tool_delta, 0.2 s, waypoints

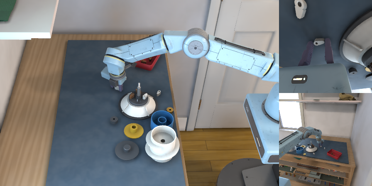R -46 1129 1216, 9 98 15, 85 0 -53, 33. Base. Camera 1158, 3 69 72, 100 -4 0

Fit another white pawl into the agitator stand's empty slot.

R501499501500500500500 B500500500
